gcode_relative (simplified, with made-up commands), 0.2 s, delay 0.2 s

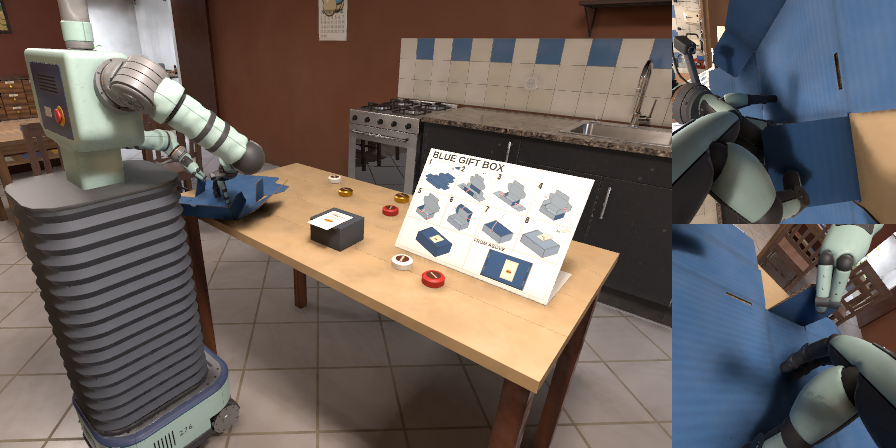R 383 39 15, 1 3 -100, 16 99 3, 71, tips 11 -3 104, 18 80 105, 3 81 105. L 386 154 55, 61 0 -79, 9 99 6, 0, tips 17 -29 89, 16 -43 93, 5 -38 53. Base. Camera -392 -1217 545, 68 61 -41, 67 -74 1

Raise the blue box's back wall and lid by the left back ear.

T1 G91 G1 X-0.7 Y0.2 Z0.8 A0.0 B0.0 C0.0 S63.7
T1 M100 (thumb) 0.9 -2.0 -0.2
T2 G91 G1 X13.2 Y1.6 Z0.9 A-0.4 B-0.2 C-3.2 S0.0
T2 M100 (thumb) -0.4 1.4 1.0
T2 M100 (index) 0.0 -0.4 1.2
